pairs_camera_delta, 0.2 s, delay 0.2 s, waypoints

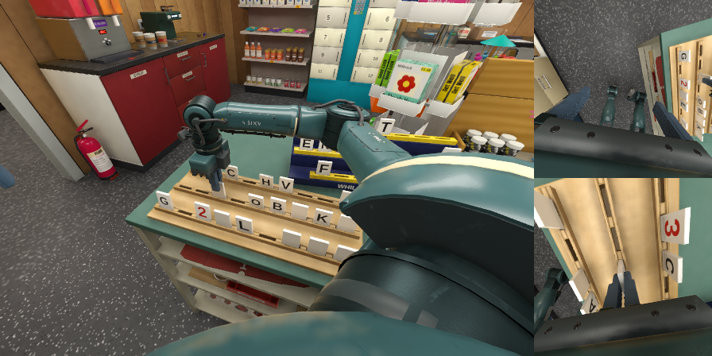R -138 20 582, 1 75 66, 32 -63 71, 6. L -363 25 221, 0 75 66, 73 -45 51, 110. Base. Head -43 41. Camera 472, 0 -75 -66

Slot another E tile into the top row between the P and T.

R: position x=+22 y=-71 z=-46 rotation rx=+0.0 ry=+8.2 rz=+7.3 grip=-6 | L: position x=+0 y=+0 z=+0 | base forward=+0 left=+0 turn_left=+0.0
